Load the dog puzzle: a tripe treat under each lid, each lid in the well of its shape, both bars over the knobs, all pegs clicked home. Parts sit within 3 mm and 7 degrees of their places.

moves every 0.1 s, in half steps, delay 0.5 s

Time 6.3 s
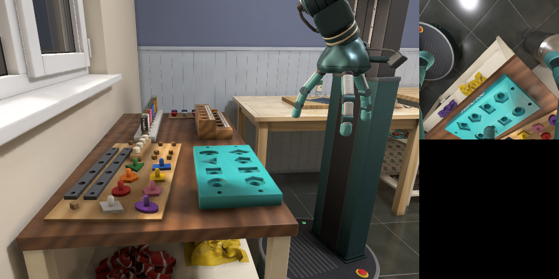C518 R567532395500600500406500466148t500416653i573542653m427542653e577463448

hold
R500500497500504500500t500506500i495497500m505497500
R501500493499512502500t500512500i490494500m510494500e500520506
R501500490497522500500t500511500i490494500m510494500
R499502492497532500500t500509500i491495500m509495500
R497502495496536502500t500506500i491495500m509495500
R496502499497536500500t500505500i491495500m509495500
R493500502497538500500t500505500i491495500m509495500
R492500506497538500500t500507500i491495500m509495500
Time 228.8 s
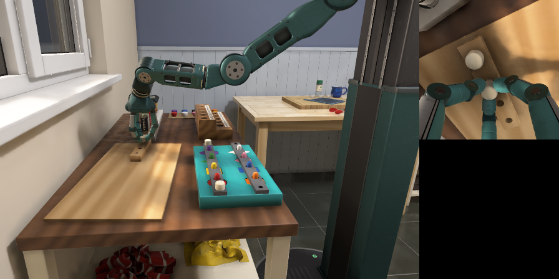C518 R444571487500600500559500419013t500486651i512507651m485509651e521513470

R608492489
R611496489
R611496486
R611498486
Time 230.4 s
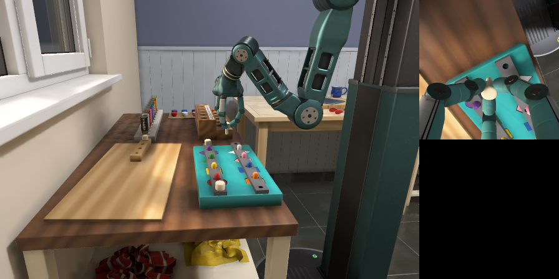C518 R520558478500600500559500420013t500486651i512507651m485509651e578545466

hold
Rt500535473i457477455m543476455
R500500500i457477455
R500502500i457477455
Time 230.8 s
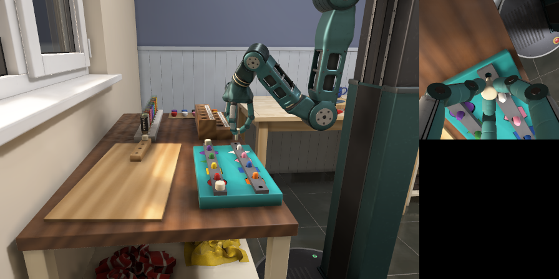C518 R525562477500600500559500420013t500486651i512507651m485509651e586546466

R497508500i457477455
R497512500i457477455
R499512502i457477455
R502512501i457477455
R502510501i457477455
R502506501i457477455m543476455
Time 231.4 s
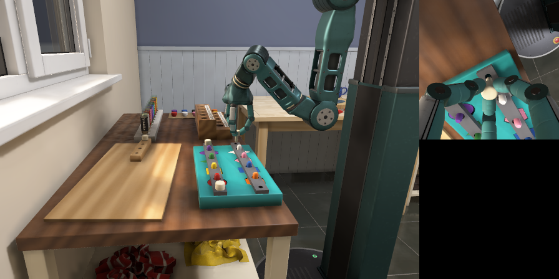C518 R525563477500600500559499420013t500486651i512507651m485508651e587546466

Ri457477455
Ri457477455
Ri457477455m543476455
Ri457477455m543476455
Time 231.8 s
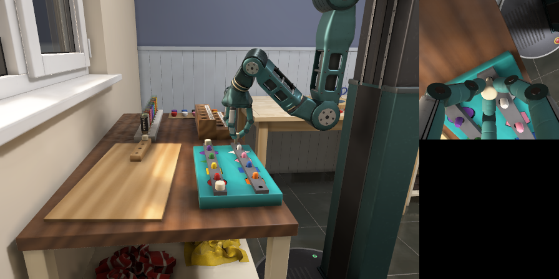C518 R525566477501600500559499420013t500486651i512507651m485508651e589546467

R500504500i457477455m543476455
R500508500i457477455m543476455
R500514500i457477455m543476455
R500520500i457477455
R500522500i457478455
R500522500i457478455
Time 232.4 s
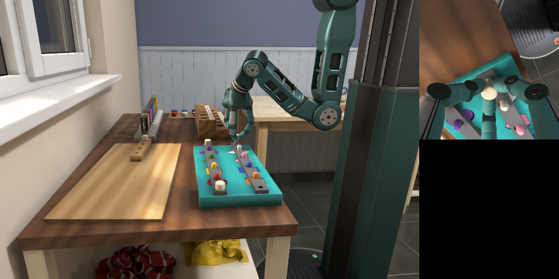C518 R525567478500600500559499420013t500486651i512507651m485508651e590546467

R500524500498500499500i457478456m543476456
R500528500t500535472m542476457
R498528499
hold
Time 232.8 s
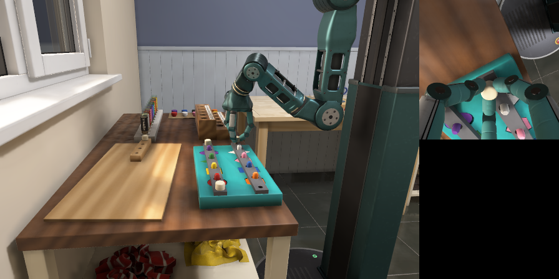C518 R525569478500600500559500420013t500486651i512507651m485508651e591546467

hold
R498506499
R498494499
R498494499
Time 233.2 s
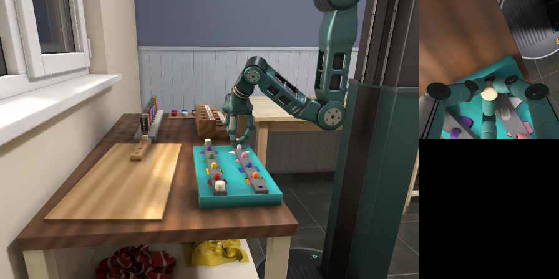C518 R525571478500600499559499420013t500486650i512507651m485509651e592546467

hold
R500494500
hold
hold
Rt500520489i474485482m526485483
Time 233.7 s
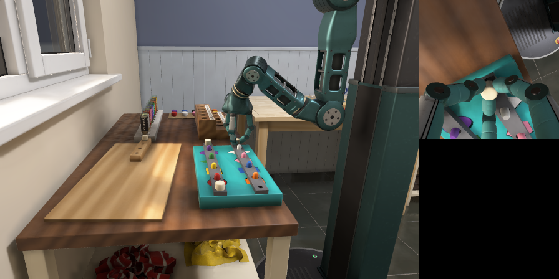C518 R525571478501600499559498420013t500486650i512507651m485508651e592546467

Rt500499500i499500500m501500500
Ri501500500m499500500
Rt500499499
Rt500499499i500500499m499500499
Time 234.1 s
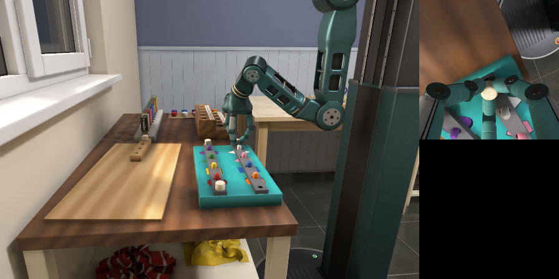C518 R525571478501600499559499420013t500486650i512507651m485508651e592546467

Rt500498499i501500499m499501499
Rt500494501i505503500m496502500
Ri507504500m496503501
Rt500495501i505503500m497502501
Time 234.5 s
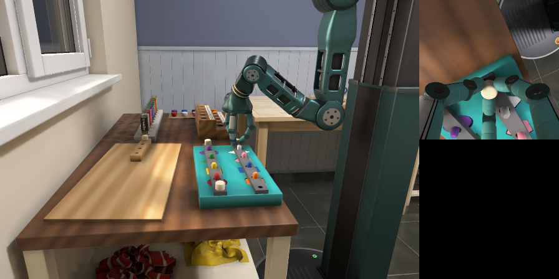C518 R525570478501600499559499420018t500484651i514508653m483510652e592546467

Rt500497501
R500494500
R501484498
R487472503
